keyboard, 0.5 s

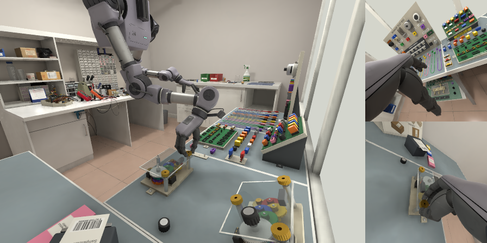R 20 306 559, 0 100 0, -84 0 -54, 18, tips 15 31 124, 22 64 125, 5 62 125, -12 43 56, -28 41 51. L 57 201 1206, 23 97 -5, -95 24 22, 96, tips 15 12 123, 26 -105 124, 5 -106 125, -16 -106 122, -40 -102 103. Base. Camera 391, 0 31 95, 100 1 0

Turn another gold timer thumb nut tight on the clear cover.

R> a1 f1 w1 x15
